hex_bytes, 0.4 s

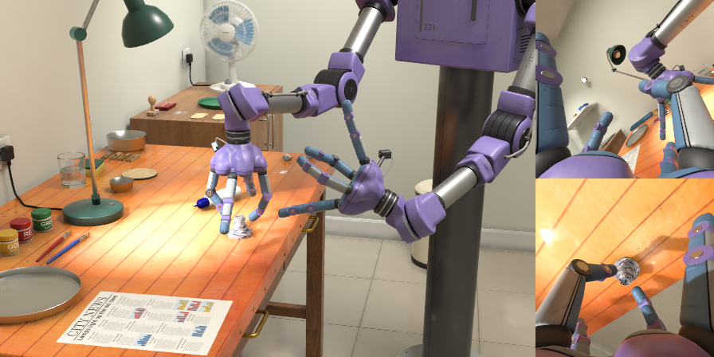R -74 624 1704, 0 100 0, 98 0 -21, 45, tips 0 -32 179, 137 0 165, 0 33 179, -139 0 164. L 86 448 1578, -85 -48 21, 21 4 98, 75, tips 0 47 179, 143 0 160, 0 -47 179, -144 0 160. Camera 681, 0 30 95, 100 1 0

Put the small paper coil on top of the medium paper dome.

80D7FB656800800800C548008008008298007E37FA7F38067CF8007CD8008008008008008009E3800800800800800800800800800800800800
